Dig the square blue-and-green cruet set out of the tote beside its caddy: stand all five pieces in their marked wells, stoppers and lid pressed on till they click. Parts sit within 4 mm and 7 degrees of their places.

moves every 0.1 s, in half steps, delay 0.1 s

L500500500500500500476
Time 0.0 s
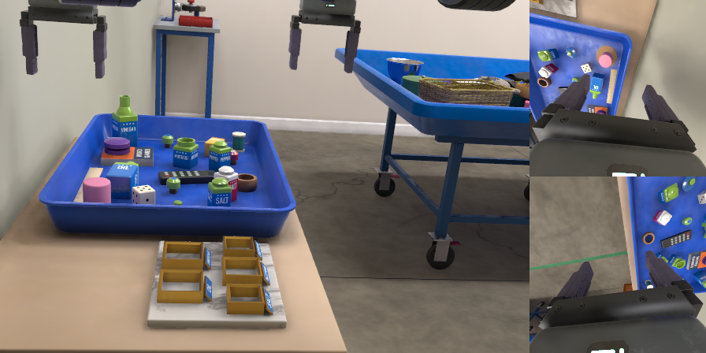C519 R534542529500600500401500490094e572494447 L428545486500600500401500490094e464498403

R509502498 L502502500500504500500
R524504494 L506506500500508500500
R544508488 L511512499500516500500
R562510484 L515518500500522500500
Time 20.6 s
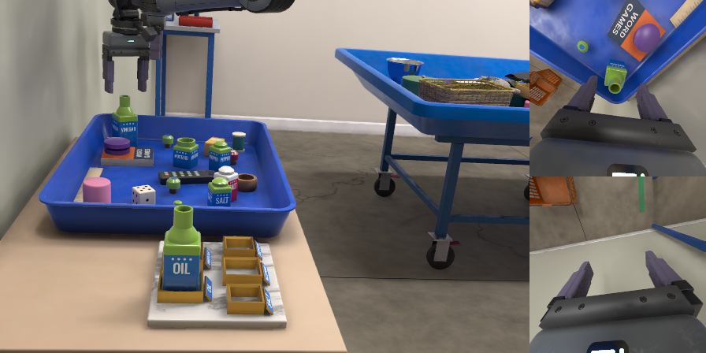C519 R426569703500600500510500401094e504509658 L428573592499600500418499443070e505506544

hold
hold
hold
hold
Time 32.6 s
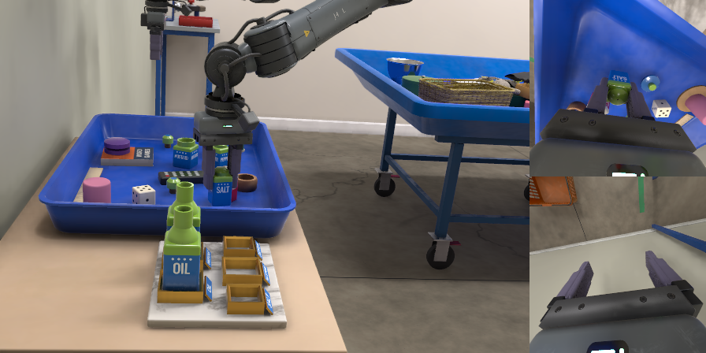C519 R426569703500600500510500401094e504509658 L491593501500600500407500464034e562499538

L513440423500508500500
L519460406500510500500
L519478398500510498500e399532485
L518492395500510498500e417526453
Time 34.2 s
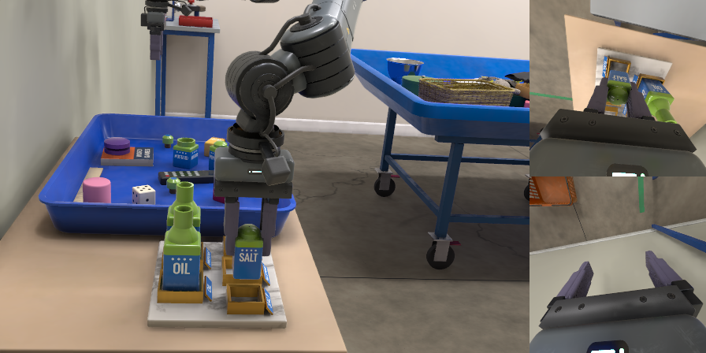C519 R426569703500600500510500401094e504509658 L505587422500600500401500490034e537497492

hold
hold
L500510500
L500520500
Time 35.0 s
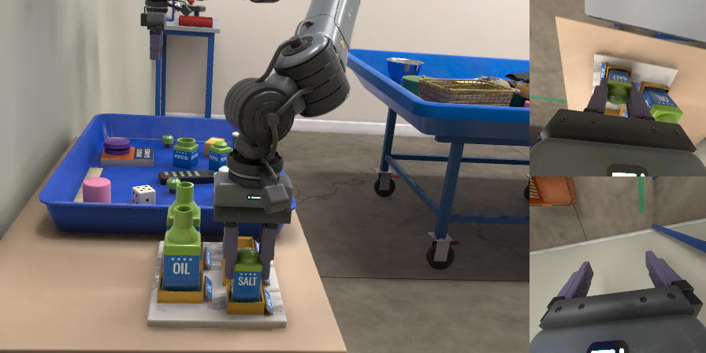C519 R426569703500600500510500401094e504509658 L506594422500600500401500490034e535496489

L500510500
hold
hold
hold
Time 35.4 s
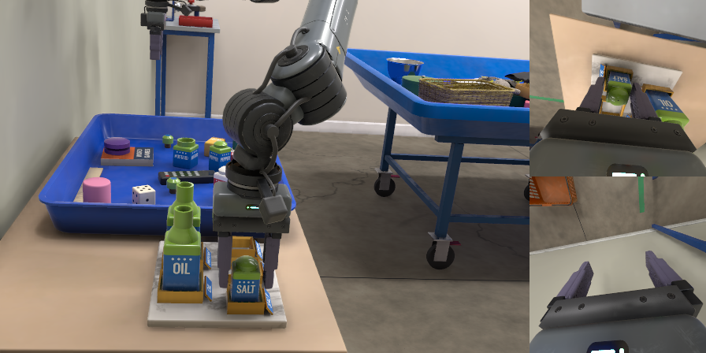C519 R426569703500600500510500401094e504509658 L506597422500600500401500490047e534495488

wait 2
L500482500
L498462500
L500440502e513512524
L499428504e508514525
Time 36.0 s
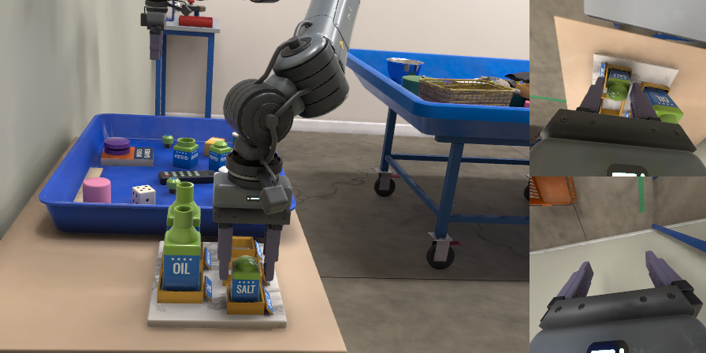C519 R426569703500600500510500401094e504509658 L506593422500600500401500490047e536496490

L500450502e513496499
Le522478470
Le527468457
Le527464457
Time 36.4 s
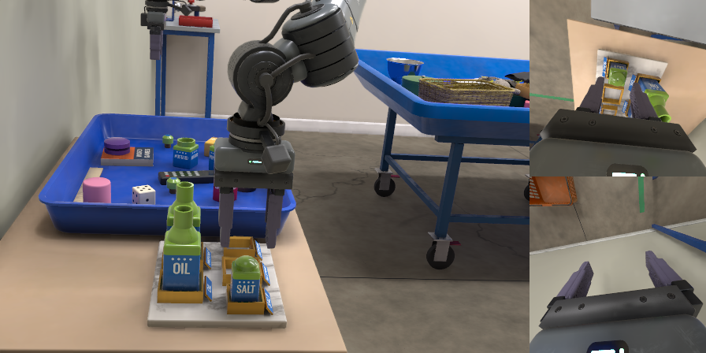C519 R426569703500600500510500401094e504509658 L505583422500600499401500490047e539495490

L500498502e525462459
Le522460460
L500500500e518460459
Le514458460
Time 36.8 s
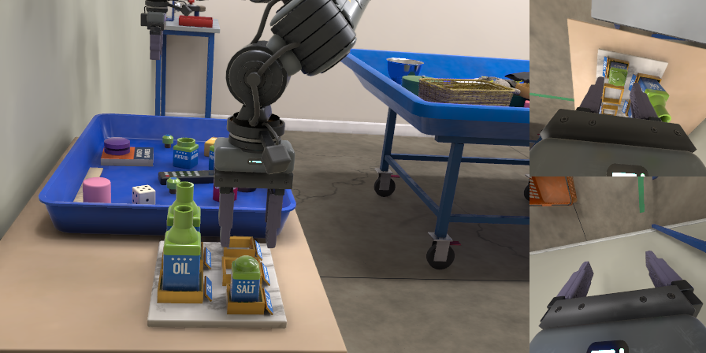C519 R426569703500600500510500401094e504509658 L505582422500600500401500490047e545487481

Le510456459
Le508456461
Le503456462
Le499454463
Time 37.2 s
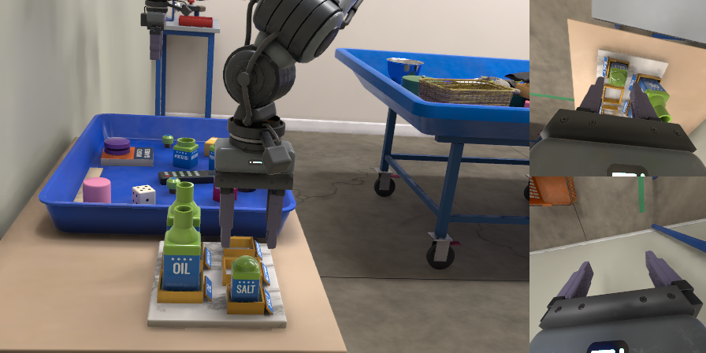C519 R426569703500600500510500401094e504509658 L505583422500600500401500490047e548478472

Le495452464
L499490506500498500518e500452467
L493458527500492500500e528450480
L486434554500488500500
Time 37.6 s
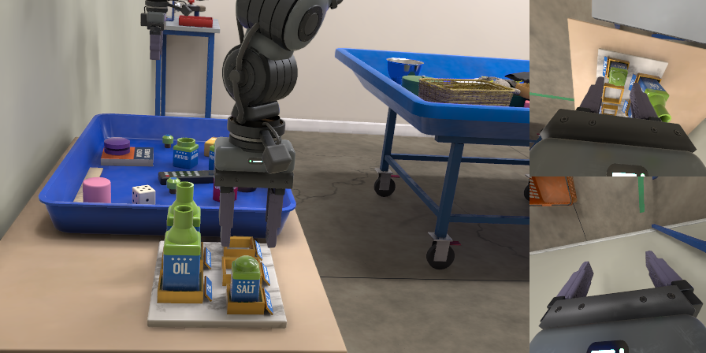C519 R426569703500600500510500401094e504509658 L505582423500600500401500489047e547467464

L480442580500484500500
L474462597500478500500
L472482604500476500500
L472496604502476500500
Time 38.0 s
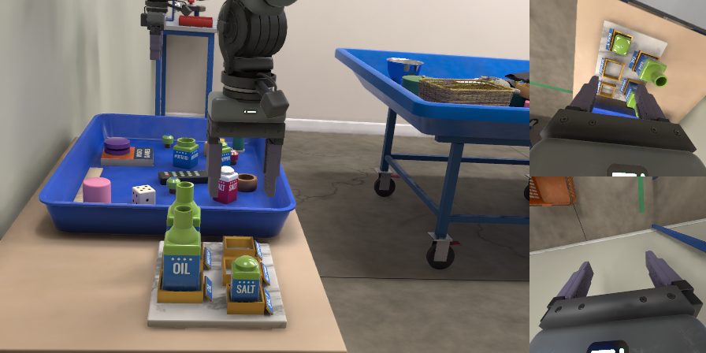C519 R426569703500600500510500401094e504509658 L501570439500600499403500477065e558462466

L472504604502476500500
L472506604500476500500
L471508606500476500500
L471510606500476500500e494538523
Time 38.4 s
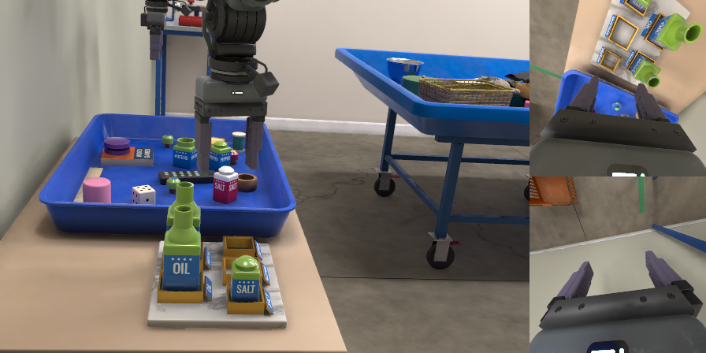C519 R426569703500600500510500401094e504509658 L495570462500600500409500459065e561468472

L471508606500476500500e489542526
L471508606502476500500
L471508606502476500500
L472508604500476500500
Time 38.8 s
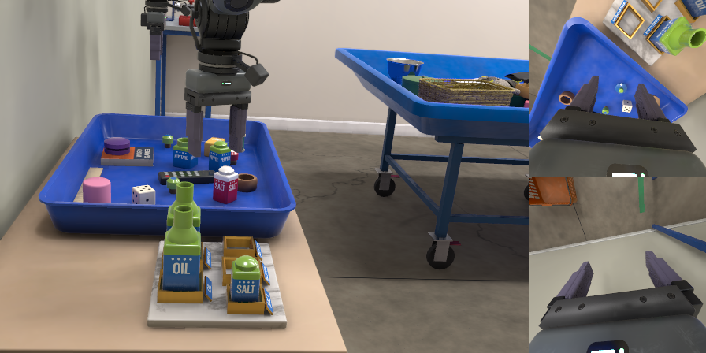C519 R426569703500600500510500401094e504509658 L489572485500600500418500443065e559478479

L472508604500476500500
L471508606500476500500e478556565
L473508607500476500500e476556572
L473508607502476500500e476552572
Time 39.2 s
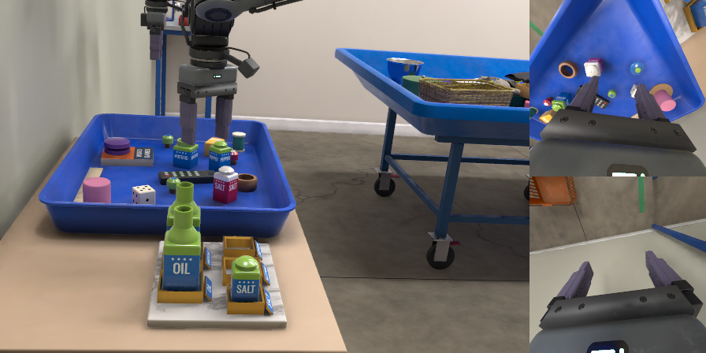C519 R426569703500600500510500401094e504509658 L482574508500600499430500429065e554490490

L472508604502476500500e481548584
L472508604500476500500e484538582
L473510607500476500500
L474512605500478500500
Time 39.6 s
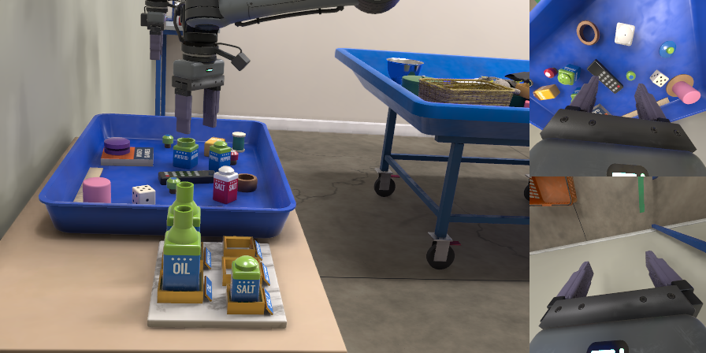C519 R426569703500600500510500401094e504509658 L476575532500600500444500417065e550500508

L472516602500478500500
L473522600500478500500
L476532587502480500500
L483540568502484500500
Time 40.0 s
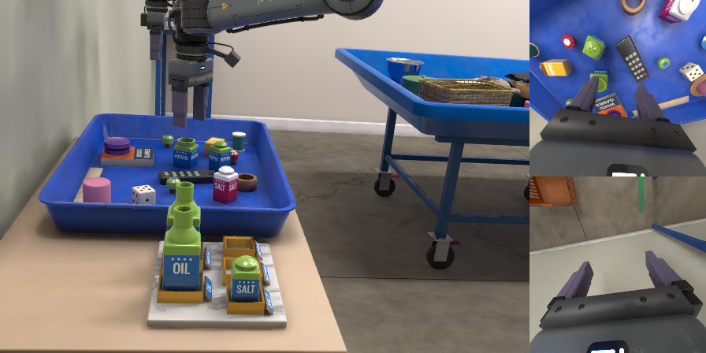C519 R426569703500600500510500401094e504509658 L470579555501600499459500409065e540504513

L490540541500490500500
L496532517
L499518504
hold
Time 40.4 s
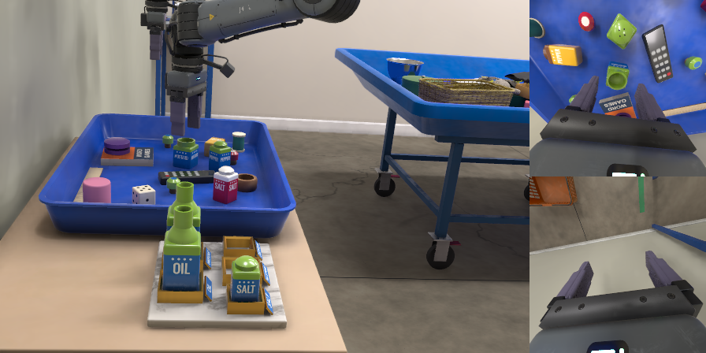C519 R426569703500600500510500401094e504509658 L467587565501600499467500406065e531506512

hold
hold
hold
L500514500500498502500
L501530502
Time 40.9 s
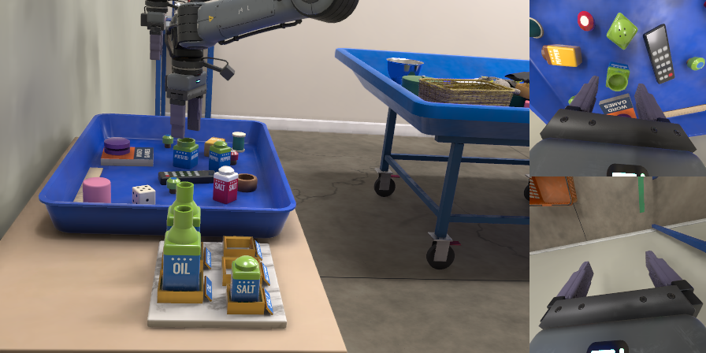C519 R426569703500600500510500401094e504509658 L467588565501600500467500406065e530506511

L500542500
L500546500502498500460
L500540500502498500460
L500528500500500500460e481500495
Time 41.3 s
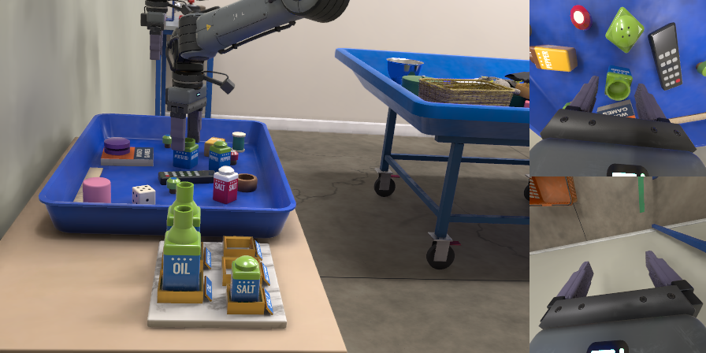C519 R426569703500600500510500401094e504509658 L467596565500600500468500405065e525506509

L500514502
L500504500500500500460
L502500500500500500460
L500500500500500500490
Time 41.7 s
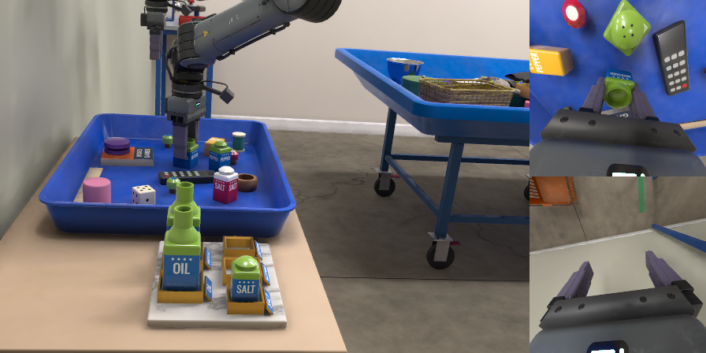C519 R426569703500600500510500401094e504509658 L467600565500600500468500405043e523506509

L500500500500500500490
L500500500500500500490
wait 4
L500484500
L500464498
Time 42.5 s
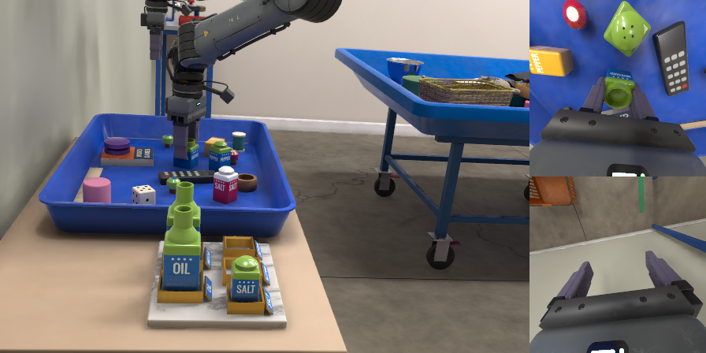C519 R426569703500600500510500401094e504509658 L467600565500600500468500405043e523506509

L501442496
L502424492
L506414475500498500500
L512416453500496500500
